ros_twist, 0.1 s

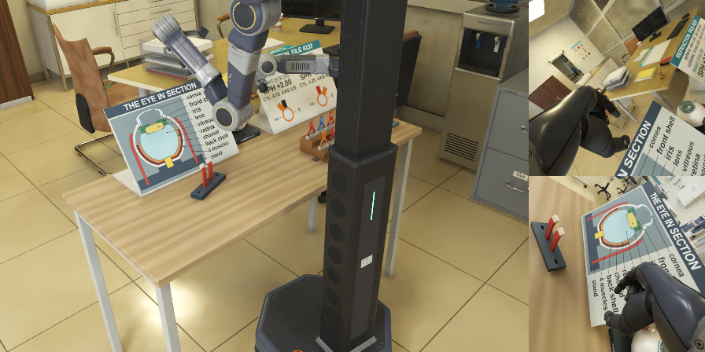R 405 111 146, 8 3 -100, 43 90 6, 20, tips 15 22 124, 15 71 125, 7 44 74, -10 41 66, -21 39 60. L 503 229 373, 32 -20 -93, -79 49 -37, 21, tips 15 -22 125, 16 -72 126, 6 -43 74, -10 -40 66, -21 -39 59. Base. Camera -973 886 891, 71 -46 -52, -56 -83 -2

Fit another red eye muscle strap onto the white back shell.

right_twist: {linear: {x: -0.074, y: 0.112, z: 0.002}, angular: {x: -0.03, y: -0.09, z: 0.65}}
right_gripper: {position: 0.020}
right_thumb: {thumb_x: 0.000, thumb_y: 0.000, thumb_z: 0.000}
right_index: {index_x: 0.000, index_y: 0.000, index_z: 0.000}
right_middle: {middle_x: 0.000, middle_y: 0.000, middle_z: 0.000}
right_ring: {ring_x: 0.000, ring_y: 0.000, ring_z: 0.000}
right_little: {little_x: 0.000, little_y: 0.000, little_z: 0.000}
left_twist: {linear: {x: 0.000, y: 0.000, z: 0.000}, angular: {x: 0.00, y: 0.00, z: 0.00}}
left_gripper: {position: 0.021}
left_thumb: {thumb_x: 0.000, thumb_y: 0.000, thumb_z: 0.000}
left_index: {index_x: 0.000, index_y: 0.000, index_z: 0.000}
left_middle: {middle_x: 0.000, middle_y: 0.000, middle_z: 0.000}
left_ring: {ring_x: 0.000, ring_y: 0.000, ring_z: 0.000}
left_little: {little_x: 0.000, little_y: 0.000, little_z: 0.000}
cmd_vel: {linear: {x: 0.000, y: 0.000}, angular: {z: 0.00}}
